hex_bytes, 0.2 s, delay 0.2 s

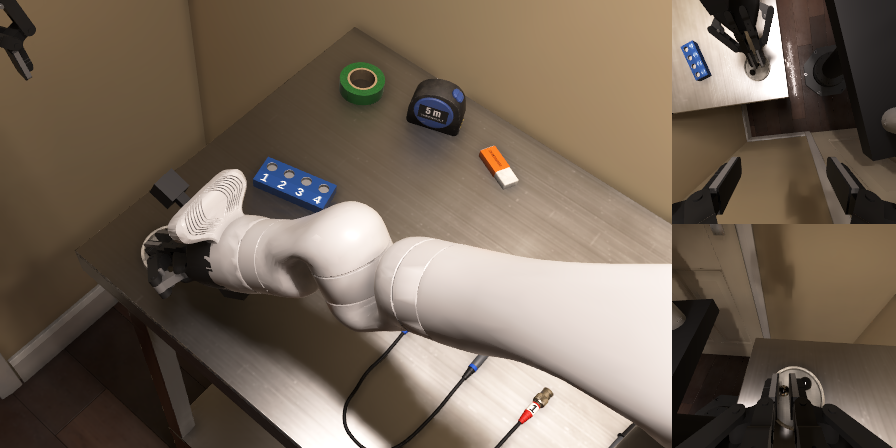R -144 748 459, -62 64 44, 58 1 81, 11. L -312 582 526, 13 99 -1, -74 9 -67, 85. Camera 796, 5 83 55, 100 -6 0

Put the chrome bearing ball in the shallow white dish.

7D580382A800800800E6A800800800800800800000
